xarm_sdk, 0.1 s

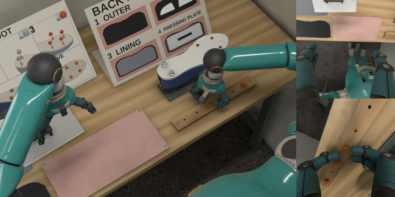R 458 -246 36, 0 0 -100, 85 53 0, 22, tips 0 -20 129, 12 18 131, -12 19 131. L 455 224 357, 0 0 -100, 0 -100 0, 126, tips 0 75 145, 12 -74 147, -12 -74 147. Base. Camera -151 303 1386, 46 -24 -85, -52 -86 -4
right.set_servo_cartesian([458.2, -246.1, 36.4, -180.0, -0.1, 122.2])
right.set_gripper_position(147)
right.move_thumb(0.0, -20.3, 129.2)
right.move_index(11.5, 18.5, 130.7)
right.move_middle(-11.5, 18.9, 130.9)
left.set_servo_cartesian([455.1, 223.5, 357.3, 179.9, -0.1, 0.0])
left.set_gripper_position(850)
left.move_thumb(0.0, 75.1, 145.4)
left.move_index(11.5, -74.1, 146.5)
left.move_middle(-11.5, -74.1, 146.5)
base.move(0.0, 0.0, 0.0)

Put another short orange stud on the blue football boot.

right.set_servo_cartesian([457.2, -245.9, 23.4, -180.1, -0.1, 122.3])
right.move_thumb(0.0, -20.2, 129.2)
right.move_index(11.5, 18.3, 130.8)
right.move_middle(-11.5, 19.0, 130.9)
left.set_servo_cartesian([455.0, 223.6, 357.3, 179.9, -0.1, 0.0])
